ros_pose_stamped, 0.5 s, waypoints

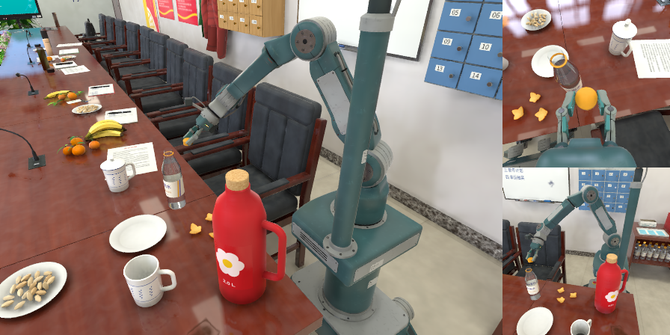R 489 355 224, 13 75 -65, 99 -17 1, 31. Base. Camera -476 666 694, 74 -43 -51, -51 -86 -2
pose: {position: {x: 0.4890, y: 0.3554, z: 0.2237}, orientation: {x: -0.692, y: -0.587, z: -0.325, w: 0.268}}
gripper: {position: 0.0314}
base: {forward: 0.0000, left: 0.0000, turn_left: 0.000}

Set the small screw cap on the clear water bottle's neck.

pose: {position: {x: 0.4398, y: 0.3832, z: 0.2559}, orientation: {x: -0.694, y: -0.584, z: -0.324, w: 0.269}}
gripper: {position: 0.0220}
base: {forward: -0.0002, left: 0.0000, turn_left: 0.000}
